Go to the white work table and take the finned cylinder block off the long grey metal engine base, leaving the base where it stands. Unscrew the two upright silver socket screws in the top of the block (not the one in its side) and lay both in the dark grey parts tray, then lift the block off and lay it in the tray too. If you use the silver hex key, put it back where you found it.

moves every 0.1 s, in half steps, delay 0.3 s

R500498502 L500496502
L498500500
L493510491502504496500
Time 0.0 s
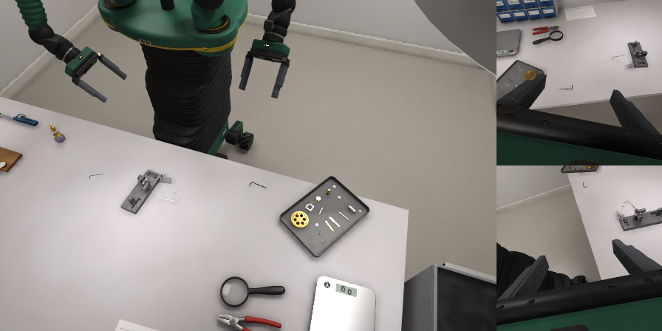C556 R383697462574561472462503407110e336584514 L507676434472565429418522553110e489566501

L482528478507508493500
L468550462511514489500e522514468
L448568448516518488500e529522455
L426580441518522484500e529528443
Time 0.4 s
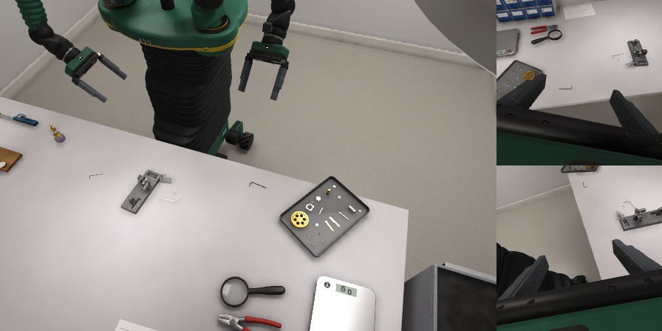C556 R383697463574561472462503407110e336585514 L506678433471566431419522555110e489566501

L400584440518528482500e526534433
L371584447520532480500e523540426
L344578459520534480500e517546421
L323566479520534484500e509552421
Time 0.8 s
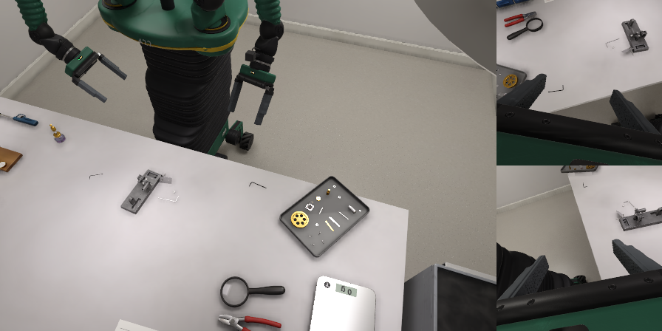C556 R383697462574561472462503407110e336585514 L493694421469577444431522569110e495570491

L314548504520536486500e501556422
L315528529521536488500e494556427
L327510548519534492500e490554434
L347496565521532496500e489550442
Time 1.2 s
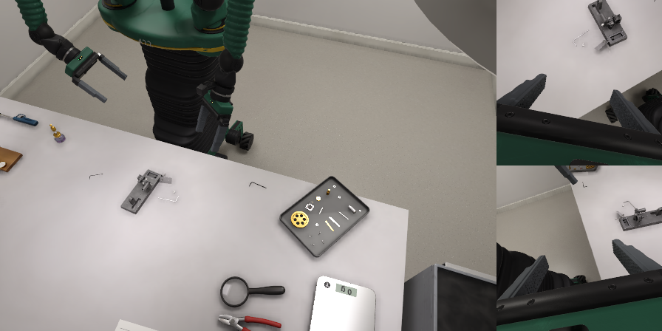C556 R383698462574561472462503407110e336584514 L460710413467587464453518586110e499581475

L376486564517528496500e489546452
L405482557514524498500e490540463
L436484545510516499500e495530475
L466488528506510501500
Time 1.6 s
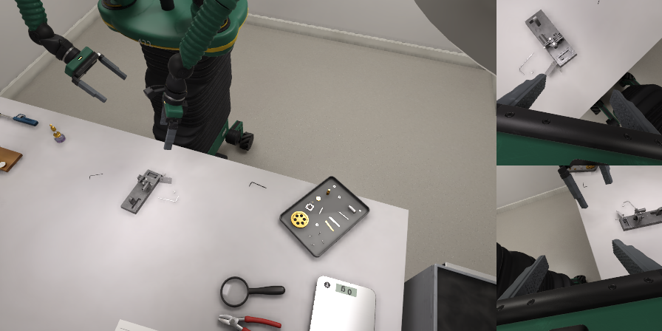C556 R383698462574561472462503407110e336584514 L423712425467593488478505598110e496593458

L488492513
L498496504
hold
hold
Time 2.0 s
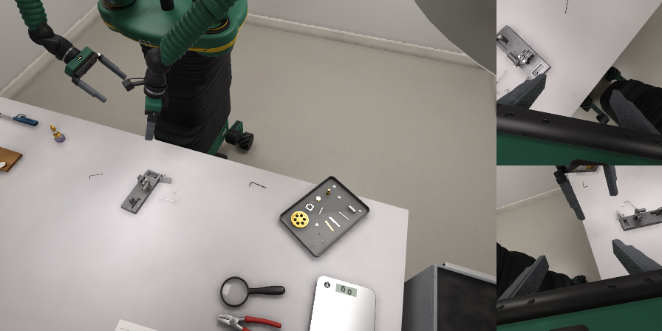C556 R383698462574561472462503407110e336584514 L414710431467594495487500599110e495597455

hold
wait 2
L502494504
hold
hold
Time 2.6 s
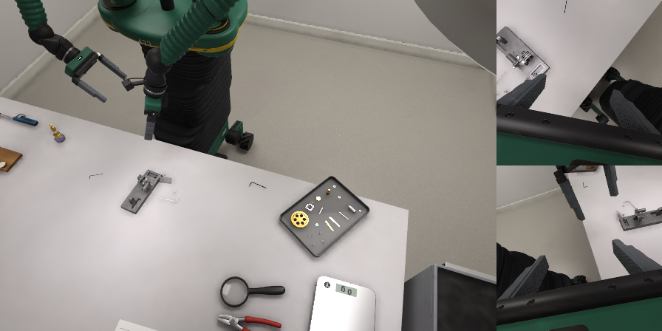C556 R383698462574561472462503407110e336584514 L414710431466594495487500599110e495597455

hold
hold
B501505500
B504513501
B507522502
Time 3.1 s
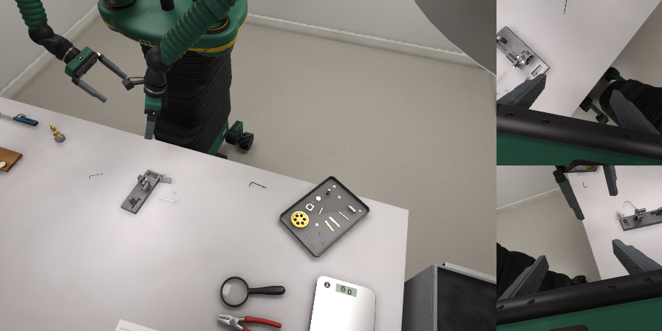C556 R383698462574561472462503407110e336584514 L414710432466594495487500599110e495597455

B509530502
B511538503
B513545504
B515551504
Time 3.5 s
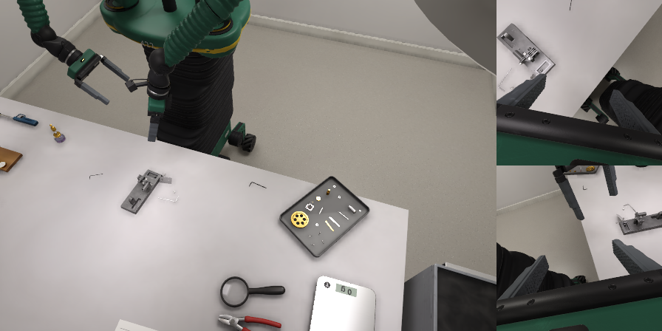C556 R389698457575560472463503407110e344584507 L421710426467594495486501599110e503597450

B516556504
B517560505
B518563505
B519565505
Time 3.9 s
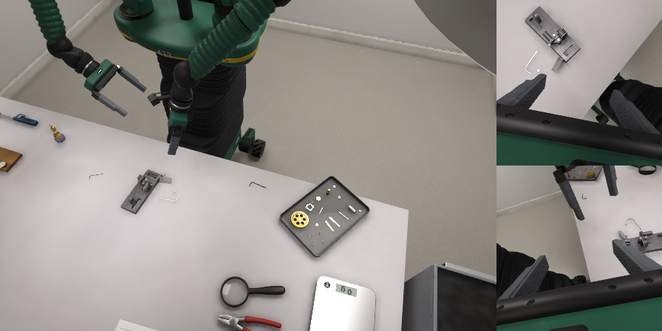C556 R409697442575561473464503407110e362584492 L441710412466594495485500599110e523597437

B520566505
B520566505
B519564505
B518561505
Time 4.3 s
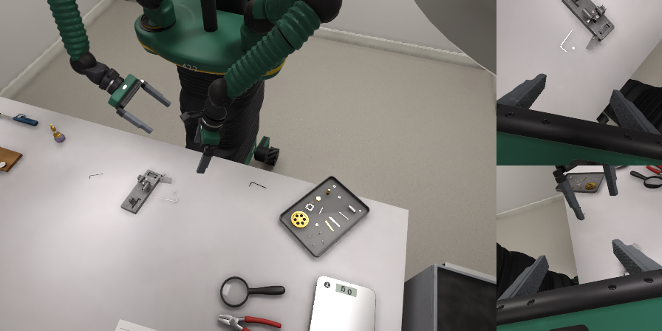C556 R434697423575561474465503406110e386584473 L467710393467594494484500599110e547597420

R499496504 B516558505
B515553504
B514547503
B512540503
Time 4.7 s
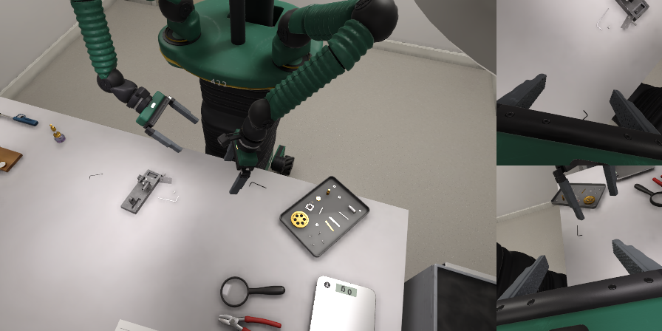C556 R456698407575561475467503406110e404584459 L489710378466594494482500598110e566597407

B510533503
B507525502
B505517501
B502508501
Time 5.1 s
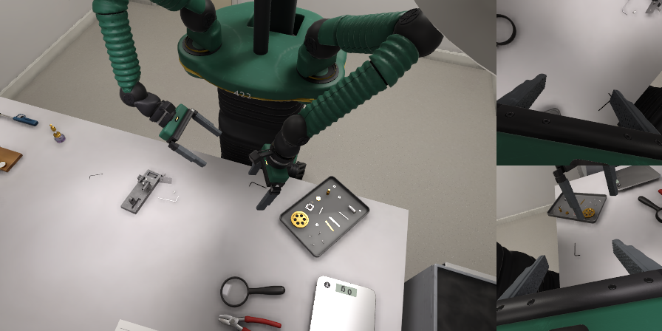C556 R475697394575561476468503405110e425584443 L509710365466594494481500598110e587597393

hold
hold
hold
hold
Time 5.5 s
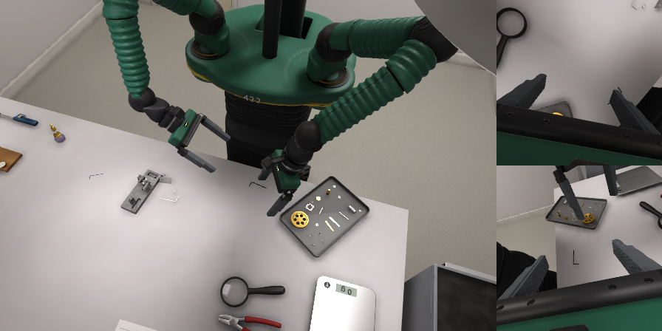C556 R479697391576561476468503405110e429584440 L513710362466594493481500598110e591597391

hold
hold
hold
hold
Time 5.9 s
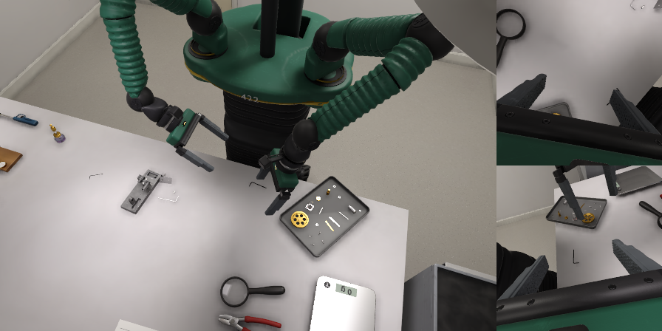C556 R479697391576561476468503405110e429584440 L512710362467594493481500598110e592597391

hold
R498498500
R492504488495502503500
R479512470492506511500
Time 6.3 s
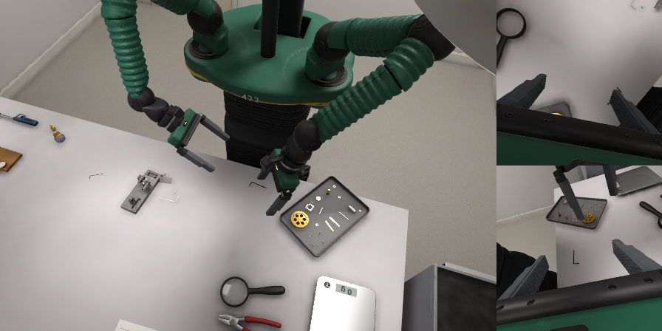C556 R479697391576561476468503405110e429584440 L512710362467594493481500598110e592597391

R464518449487510516500e488510498
R448524430482514523500e480516498
R428530414481518529500e476520498
R408530402480522535500e474522499
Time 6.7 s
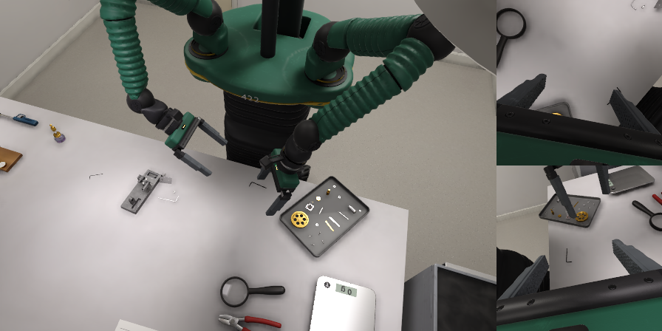C556 R475700385571564470465496407110e428586439 L512710362467594493481500598110e592597391

R390528397481526539500e469526501
R370526400482530544500e465528502
R352522409488534547500e462532505
R336518426495536548500e460536509
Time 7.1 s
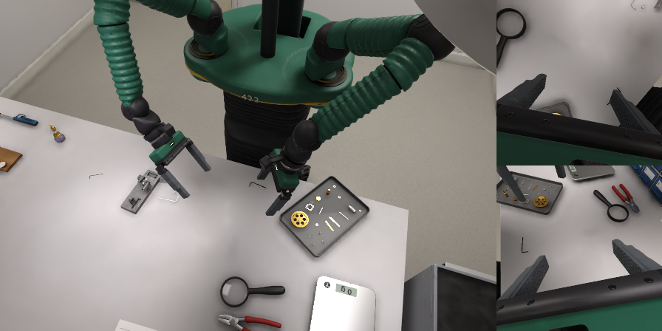C556 R457707365549573452456474414110e422590439 L512710362467594493481500598110e592597391

R326514451506540548500e455540512
R325510479515542543500e452544516
R333508511526540535500e452548520
R350510544534538524500e456548519
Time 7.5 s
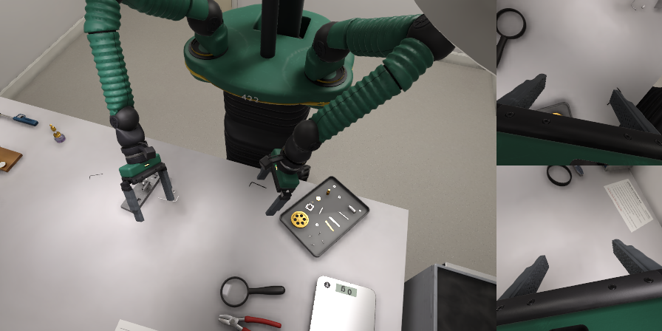C556 R429712350515580442449456426110e417595439 L512710362467594493481500598110e592597391

R377512574542536514500e462544518
R408510593548530503500e464546520
R442506609551526489500e466548520
R466502620548534472500e467546525
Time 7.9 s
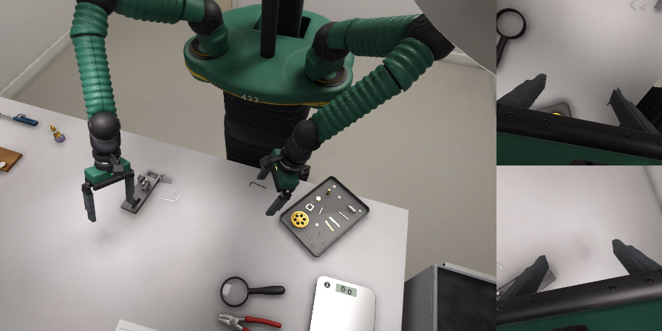C556 R394716357482592465437462432110e405607445 L512710362467594493481500598110e592597391

R488494622544542461500e469548527
R508486615541540454500e471552527
R524474604535534449500e475548526
R533464587528528448500e479542525
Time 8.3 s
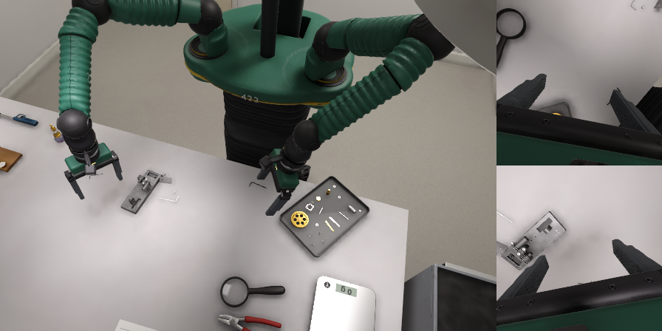C556 R385716380495600501419496442110e398616451 L512710362467594493481500598110e592597391

R536458571521520451500e484538523
R532456559516514456500e487536518
R526458545513510464500e490532510
R520466534509508471500
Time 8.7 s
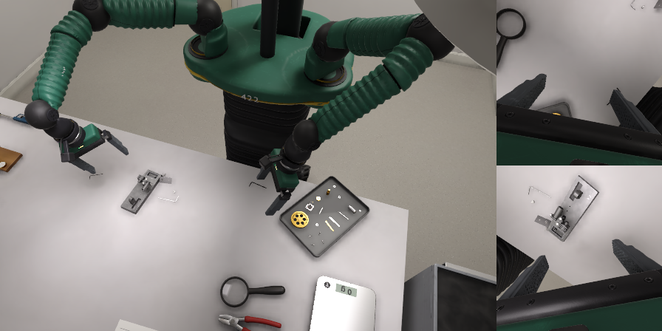C556 R390711397528595517414532461110e394622456 L512710362467594493481500598110e592597391

R514474523505504481500
R510484514502502488500
hold
hold
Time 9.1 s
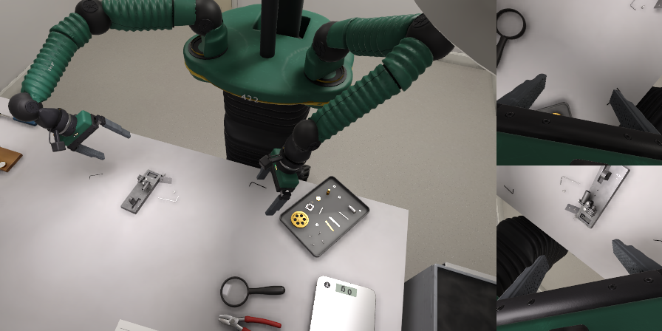C556 R395704405551584521422555470110e392628460 L512710362467594493481500598110e592597391

hold
hold
hold
R504494503
R506492503
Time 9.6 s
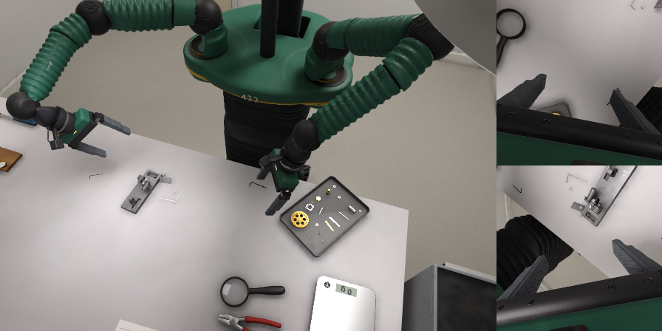C556 R395703406554582521424557470110e392629461 L512710362467594493481500598110e592597391

hold
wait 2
R502498500 L447506511500510500500
L393512521500520500500
L366516525500524498500
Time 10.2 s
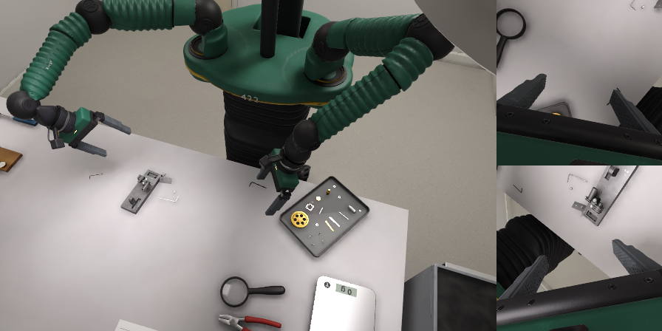C556 R396702406554582521424557470110e392628461 L512710362467594493481500598110e592597391

L364516524498522498500
L365514527498522498500
L367514529498524500500
L369514527500524500500
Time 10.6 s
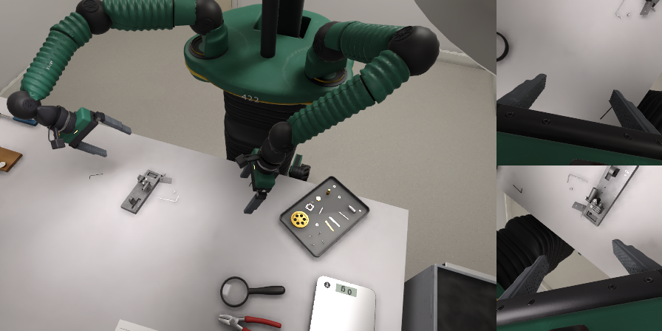C556 R396703406553582521424557470110e392628461 L491713366467594498494500600110e572604380

L369514525500522500500
L369514525498522500500
L371518526498522502500
L384528524498518502500
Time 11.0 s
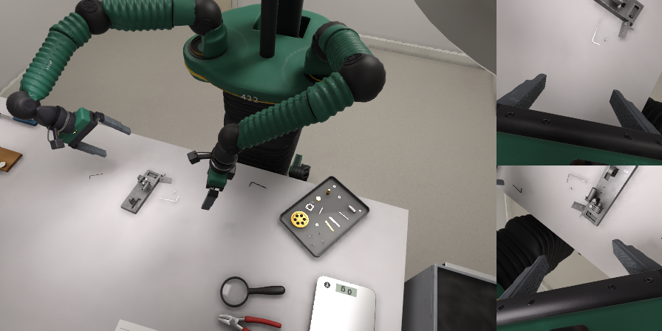C556 R395703406553582521424557470110e392628461 L466716371469595503509500600110e555612375

L405542520498514502500
L434552515
L459552511
L481532505
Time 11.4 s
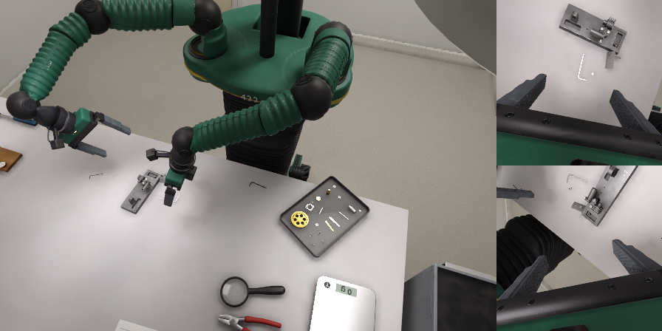C556 R395703406553582521424557470110e392628461 L439721376471595508524499597110e532626377

hold
hold
hold
hold
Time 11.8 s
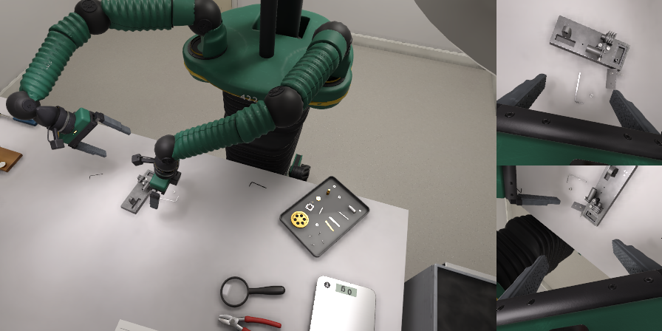C556 R395703406554582521424557470110e392628461 L429732379471595509527499596110e521636381

hold
L504496501
hold
hold
hold
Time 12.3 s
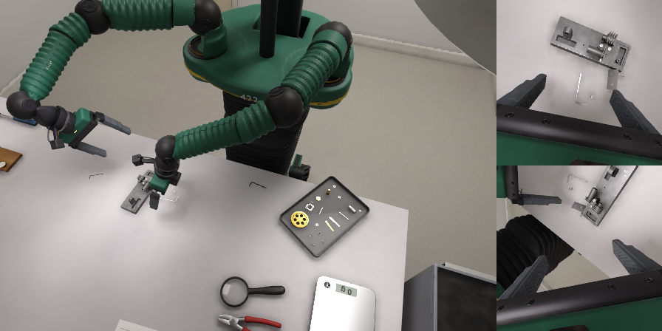C556 R396703406554582521424557470110e392628461 L429732378470595508527500596110e521636380

L497508504500500500460
L491520506500498500460
L488526508500496500460
L488526508500496500460
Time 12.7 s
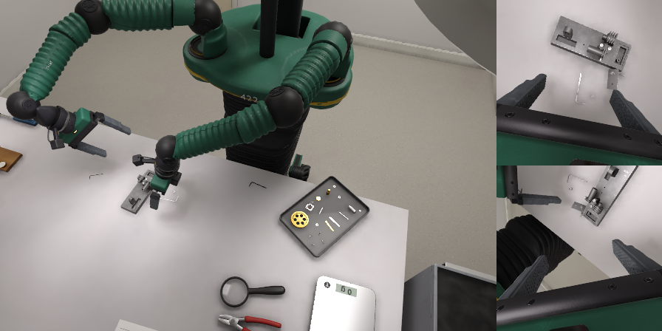C556 R396703406554582521424557470110e392628461 L429732378470595508527500596110e521636380

L488526508500498500460
L491522506500498502460
L495518505500498502460
L500516500500498500460
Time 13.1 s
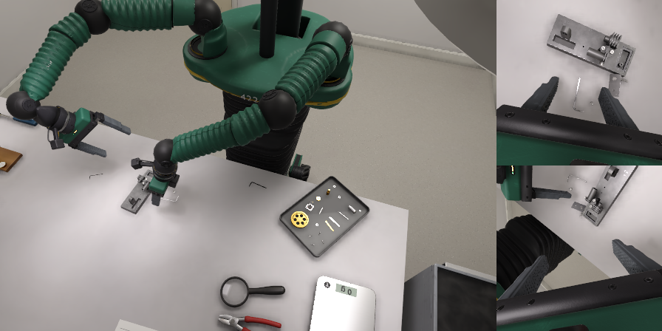C556 R395703406554582521424557470110e392628461 L425739380471595508525500597070e517641383

L502514500500500500466
L502512502
hold
L504500501
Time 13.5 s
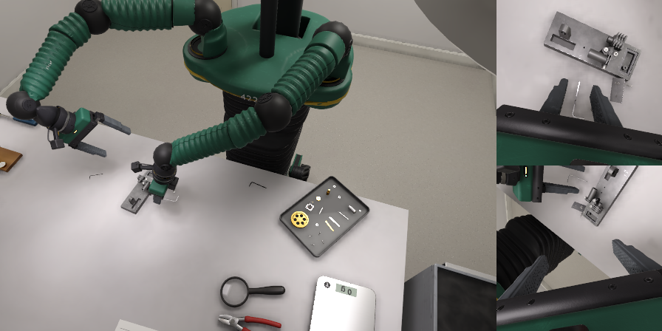C556 R396703406554582521424557470110e392628461 L424743380470595508524499597026e515644384

L504496501
hold
hold
hold
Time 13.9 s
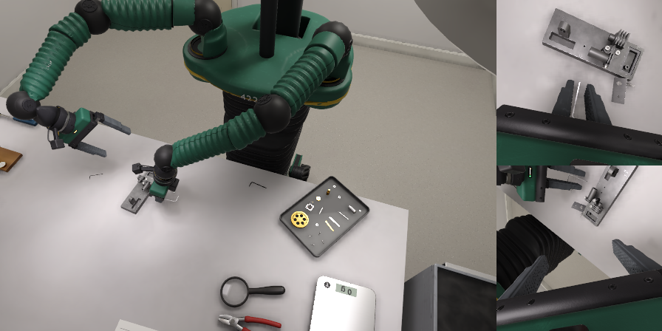C556 R396703406554582521424557470110e392628461 L425744380470595508524499597021e515645384

hold
L502500502
L502504502
L502508500
L504508501
L504506503
L504504503
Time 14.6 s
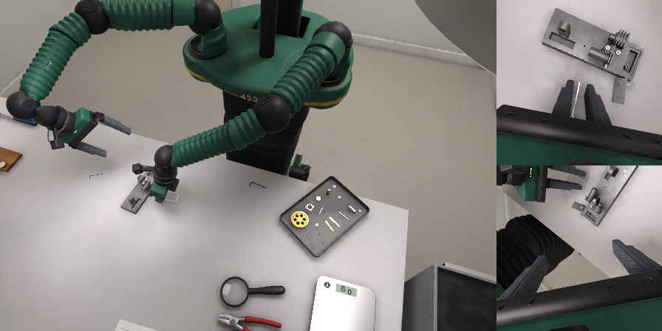C556 R396703406554582521424557470110e392628461 L424745380470595508524499597021e515646385

L502502500
L502500500498500500500
hold
hold
